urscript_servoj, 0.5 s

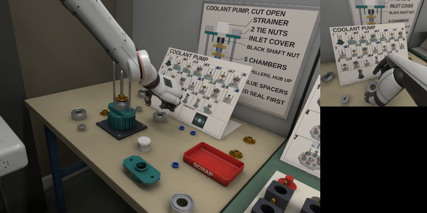R joints 27 24 116 90 30 -80, 684 -138 87, 29 51 -81, 86 -50 0, 46, tips 21 20 177, 22 113 178, 9 61 106, -14 57 93, -30 56 85. Torso joints 437. Base. Camera 46 -711 457, 68 61 -41, 69 -72 7
servoj([0.4719, 0.4188, 2.0174, 1.5681, 0.5276, -1.3945])
rq_move(169)
set_thumb([0.021, 0.020, 0.177])
set_index([0.022, 0.113, 0.178])
set_middle([0.009, 0.061, 0.106])
set_ring([-0.014, 0.057, 0.093])
set_little([-0.030, 0.056, 0.085])
set_torso([0.437])
set_base([0.000, 0.000, 0.0000])

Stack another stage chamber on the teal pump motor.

servoj([0.4699, 0.4847, 2.0263, 1.7260, 0.5390, -1.5735])
set_middle([0.009, 0.062, 0.105])
set_ring([-0.015, 0.057, 0.094])
set_little([-0.029, 0.056, 0.084])
